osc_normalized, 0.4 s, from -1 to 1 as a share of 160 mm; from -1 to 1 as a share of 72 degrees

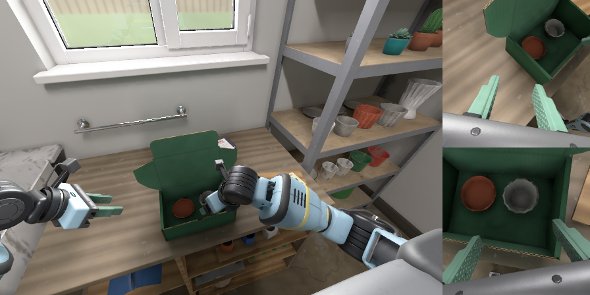R 497 -111 112, 44 17 -88, 35 -94 -1, 96. L 515 177 200, 36 -51 -78, -81 -58 0, 46. Base. Camera 163 -25 626, 74 -23 -63, -29 -96 0

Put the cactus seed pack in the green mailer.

[-0.314, -0.635, 0.032, -0.002, -0.002, -0.386, -0.80, 0.000, 0.000, 0.000, 0.000, 0.000, 0.000, 0.16, 0.000, 0.000, 0.000]
